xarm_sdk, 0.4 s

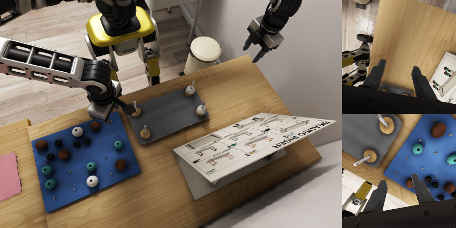R 393 -179 128, 0 0 -100, 73 -68 0, 49. L 377 370 175, 0 0 -100, 100 4 0, 53. Base. Camera 682 -173 740, -32 26 -91, 42 90 11
right.set_servo_cartesian([392.8, -179.0, 128.3, -180.0, 0.0, 47.1])
right.set_gripper_position(377)
left.set_servo_cartesian([376.7, 370.2, 175.3, -179.9, 0.1, 92.4])
left.set_gripper_position(406)
base.move(0.0, 0.0, 0.0)

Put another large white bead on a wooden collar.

right.set_servo_cartesian([372.1, -269.3, 81.7, -180.0, 0.0, 35.7])
left.set_servo_cartesian([376.8, 370.5, 175.6, -179.9, 0.0, 92.4])
base.move(-0.1, 0.0, 0.0)
